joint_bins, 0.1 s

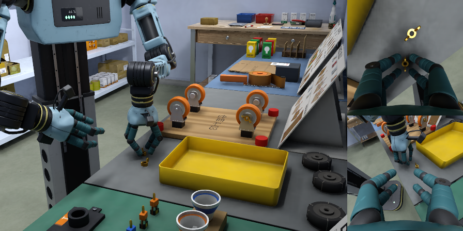R joints 18 24 -4 80 86 -102 16, 453 -174 967, -13 86 -49, 98 3 -21, 34, tips 19 -25 131, 19 25 131, -19 25 131, -19 -26 131. L joints 30 2 -50 81 24 -100 117, 429 0 864, -1 0 -100, -37 -93 0, 15, tips 18 16 131, 19 -15 131, -19 -16 131, -19 16 131. Torso joints 802. Base. Camera 1246 -556 1316, -73 60 -34, 64 77 -1

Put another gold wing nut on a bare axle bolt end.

128 128 128 128 128 128 128 78 128 128 128 128 128 128 128 128 128 128 128 128 128 128 128 128 128 128 128 35 128 128 128 128 128 128 128 128 128 128 128 128 128 128 128 128
